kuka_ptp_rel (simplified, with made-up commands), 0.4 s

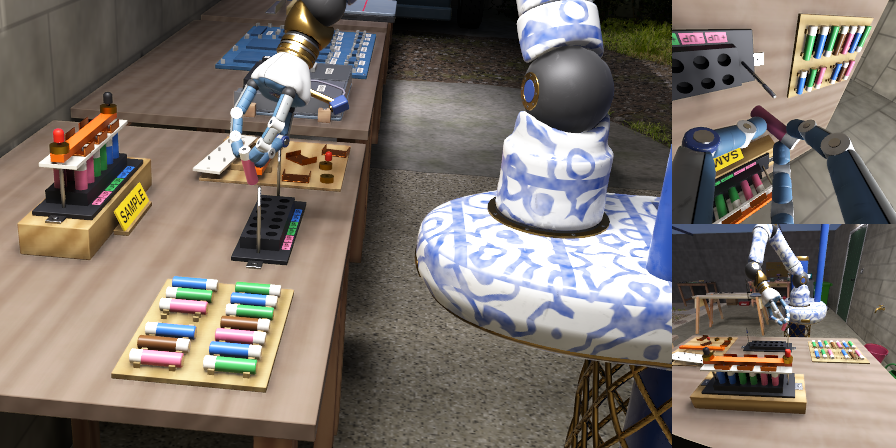R joints 71 33 45 117 25 42 -110, 476 -86 162, 31 55 -77, 38 67 63, 22, tips 0 -28 147, 13 4 150, -14 5 150. Torso joints 591. Base. Camera 269 1100 557, 6 -92 -39, -99 -9 5

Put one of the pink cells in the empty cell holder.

PTP_REL {A1 2.66, A2 15.45, A3 -1.86, A4 -4.48, A5 -2.26, A6 1.13, A7 -10.93}
GRIP(7.3)
